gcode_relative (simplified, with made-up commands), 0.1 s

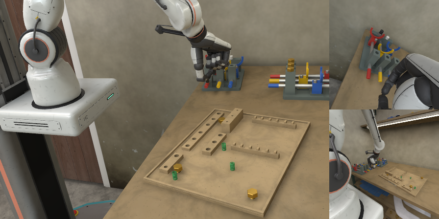R 491 265 93, -1 -1 -100, 30 96 -2, 0, tips 25 52 155, 26 78 157, 9 64 89, -14 60 80, -31 60 72. Base. Camera 798 -847 541, -36 83 -42, 93 34 -13

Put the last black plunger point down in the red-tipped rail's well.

G91 G1 X-5.7 Y22.3 Z5.7 A0.2 B0.1 C-0.1 S0.0
